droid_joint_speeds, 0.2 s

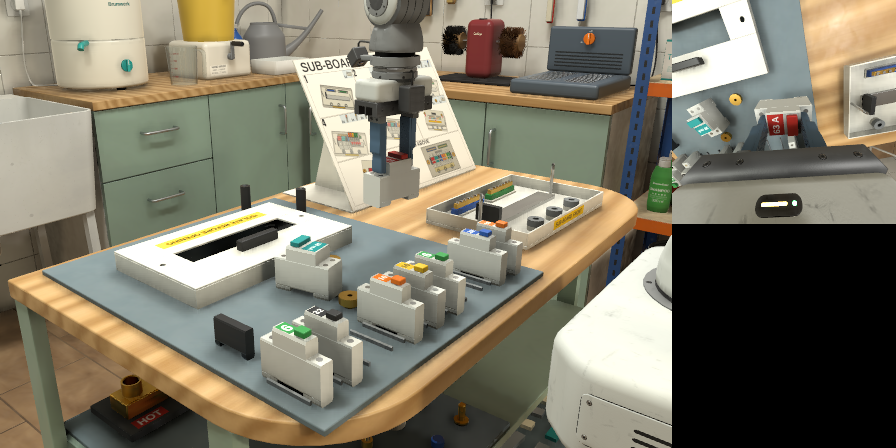R joints 8 22 115 0 43 1, 521 -65 146, 0 0 -100, -16 -99 0, 44. Torso joints 506. Base. Camera -10 674 373, 62 -71 -34, -76 -65 -1

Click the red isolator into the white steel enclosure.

[0.40, -0.16, 0.00, 0.01, 0.15, 0.78, 0.69, 0.000, 0.000, 0.000, 0.00]
